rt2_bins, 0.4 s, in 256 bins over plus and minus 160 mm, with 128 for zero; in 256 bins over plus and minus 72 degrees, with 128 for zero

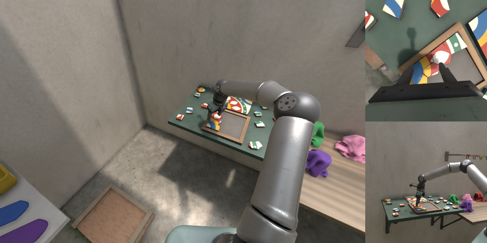R 687 -1 64, 16 4 -99, 53 -84 5, 66. Camera 14 154 665, 72 4 -70, 5 -100 0

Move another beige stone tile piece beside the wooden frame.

0 179 144 143 152 122 63 101
